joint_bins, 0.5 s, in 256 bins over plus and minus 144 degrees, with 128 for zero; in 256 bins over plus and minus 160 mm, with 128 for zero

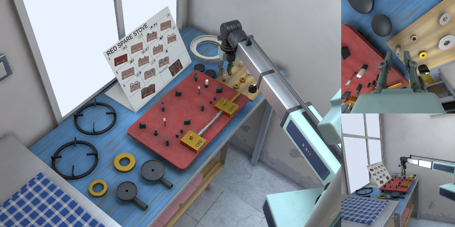R joints -15 95 160 160 0 -95 5, 801 201 71, 0 0 -100, 17 -98 0, 29. Torso joints 536. Base. Camera -433 630 1241, 65 -9 -75, -14 -99 0

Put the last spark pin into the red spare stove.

128 127 128 128 128 129 128 78 128 128 128 128
